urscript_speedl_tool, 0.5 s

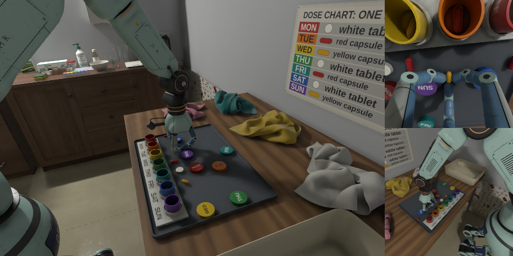R -66 434 635, 0 100 0, 28 0 96, 11, tips 0 -15 133, 12 7 133, -10 6 133. Camera 1220, -3 48 88, 100 6 0

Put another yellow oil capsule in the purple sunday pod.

speedl(in_tool([0.000, 0.000, 0.000, 0.00, 0.00, 0.00]), a=5)
rq_move(255)
set_thumb([0.000, 0.006, -0.002])
set_index([-0.004, -0.003, -0.005])
set_middle([0.003, -0.004, -0.004])
